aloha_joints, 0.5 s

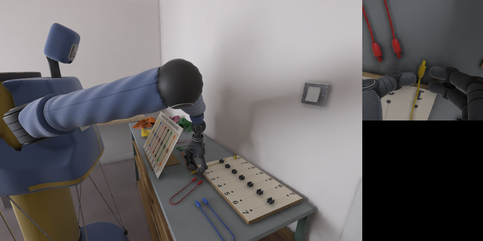R joints 108 27 -116 109 -66 11 54, 708 -71 20, -3 5 -100, -44 90 5, 22, tips 0 -23 159, 15 22 160, -15 22 160. Torso joints 563. Base. Camera 519 -889 566, 13 95 -29, 99 -14 -1
[1.886, 0.471, -2.031, 1.906, -1.146, 0.193, 0.949, 0.15, 0.000, -0.023, 0.159, 0.015, 0.022, 0.160, -0.015, 0.022, 0.160, 0.563, 0.000, 0.000, 0.000]

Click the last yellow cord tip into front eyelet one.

[1.860, 0.470, -2.039, 1.901, -1.134, 0.163, 0.931, 0.15, 0.000, -0.023, 0.159, 0.015, 0.021, 0.160, -0.015, 0.022, 0.160, 0.563, 0.000, 0.000, 0.000]
